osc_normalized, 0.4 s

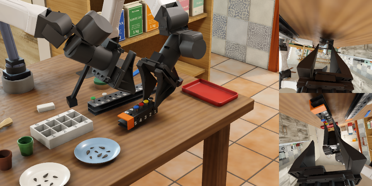R 445 94 953, 9 83 -55, -99 11 0, 75. L 436 198 865, 9 -77 -64, 99 13 -1, 40. Camera 1319 -570 1476, -69 57 -45, 64 77 -2

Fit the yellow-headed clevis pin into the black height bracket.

[0.000, 0.000, 0.000, 0.000, 0.000, 0.000, -0.99, -0.077, -0.017, 0.030, 0.012, 0.027, 0.408, 0.21]
